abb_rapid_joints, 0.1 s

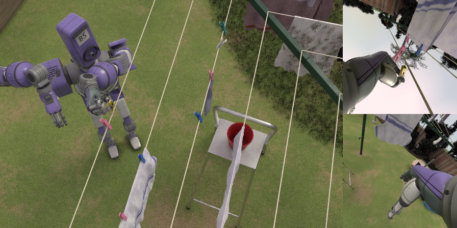R joints 7 138 60 93 121 -92 42, 361 -192 1478, 0 0 -100, 100 0 0, 96, tips 15 -12 123, 21 106 124, 4 106 125, -13 107 122. L joints 154 -6 -88 32 27 -48 -51, 587 36 1790, 52 61 60, -77 64 2, 0, tips 16 -39 124, 16 -57 124, 6 -44 64, -10 -42 56. Torso joints 501. Camera 1288 44 3038, -42 13 -90, 38 92 -4
T_ROB_R: MoveAbsJ [7.1,137.9,60.4,92.5,121.1,-91.6,42.4], vmax, fine, tool0;
T_ROB_R: g_MoveTo 96.0;
T_ROB_R: Set_thumb [14.9,-12.0,123.1];
T_ROB_R: Set_index [21.1,105.6,124.2];
T_ROB_R: Set_middle [3.9,106.3,125.3];
T_ROB_R: Set_ring [-12.6,106.7,121.6];
T_ROB_L: MoveAbsJ [153.9,-6.1,-87.6,31.7,26.6,-48.1,-51.2], vmax, fine, tool0;
T_ROB_L: g_MoveTo 0.0;
T_ROB_L: Set_thumb [15.8,-39.0,123.6];
T_ROB_L: Set_index [16.1,-56.9,124.4];
T_ROB_L: Set_middle [6.4,-44.1,63.6];
T_ROB_L: Set_ring [-10.0,-42.0,56.0];
Set_torso [501.1];

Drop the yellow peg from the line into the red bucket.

T_ROB_R: MoveAbsJ [7.1,138.0,60.5,92.5,121.2,-91.6,42.5], vmax, fine, tool0;
T_ROB_L: MoveAbsJ [154.1,-7.1,-87.2,29.7,27.1,-47.2,-52.2], vmax, fine, tool0;
T_ROB_L: g_MoveTo 0.6;
T_ROB_L: Set_thumb [21.1,-77.7,100.5];
T_ROB_L: Set_index [24.2,-21.1,101.9];
T_ROB_L: Set_middle [6.4,-44.5,63.1];
T_ROB_L: Set_ring [-9.9,-42.1,55.8];
